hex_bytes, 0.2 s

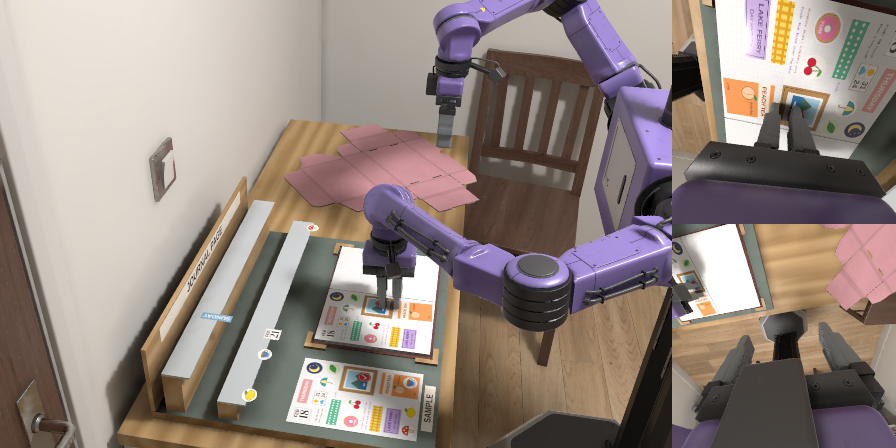R 233 634 1316, 0 100 0, 18 0 98, 94. L 120 876 1070, 7 100 -2, -98 7 18, 16. Base. Camera 919, 1 55 84, 100 -2 0

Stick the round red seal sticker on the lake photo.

8008008008008008000007FE7FA7D7800800800D3F800800800
